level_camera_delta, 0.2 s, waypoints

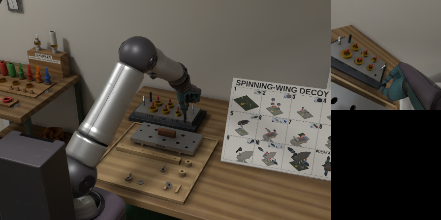R 67 826 1459, 1 100 3, 45 -4 89, 0, tips 15 35 124, 16 55 126, 7 45 63, -10 42 56, -22 42 51. Base. Camera 943, -1 49 87, 100 1 0

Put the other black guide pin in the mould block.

R503507554501500499501t501509497i502490497m500500500r500499501l500500500 B500500500
